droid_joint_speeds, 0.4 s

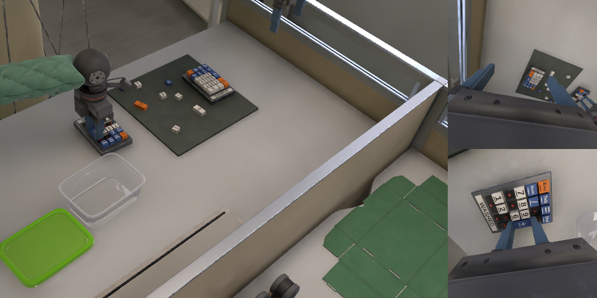R joints 52 56 -70 124 -115 91 -14, 593 -233 42, 0 -1 -100, 98 -19 0, 35. L joints 85 47 -79 98 88 -97 50, 821 258 286, 0 0 -100, 0 -100 0, 110. Torso joints 662. Camera 1389 -927 1088, -35 60 -72, 78 61 13

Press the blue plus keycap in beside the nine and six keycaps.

[0.00, 0.00, 0.00, 0.00, 0.00, 0.00, 0.00, 0.55, 0.00, 0.00, 0.00, 0.00, 0.00, 0.00, 0.00, 0.00, 0.000]
